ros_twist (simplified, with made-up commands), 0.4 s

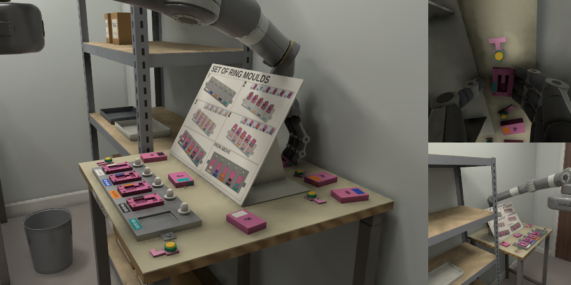R 742 27 28, 1 0 -100, 98 -21 1, 62, tips 0 -45 176, 30 40 178, 0 40 178, -30 40 178. Base. Camera 95 -827 376, 45 85 -28, 89 -46 0

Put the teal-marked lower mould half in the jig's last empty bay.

twist: {linear: {x: 0.000, y: 0.000, z: 0.000}, angular: {x: 0.00, y: 0.00, z: 0.00}}
gripper: {position: 0.052}
thumb: {thumb_x: 0.000, thumb_y: 0.012, thumb_z: -0.003}
index: {index_x: 0.000, index_y: -0.006, index_z: 0.000}
middle: {middle_x: 0.000, middle_y: -0.005, middle_z: 0.000}
ring: {ring_x: 0.000, ring_y: -0.008, ring_z: 0.000}
cmd_vel: {linear: {x: 0.000, y: 0.000}, angular: {z: 0.000}}
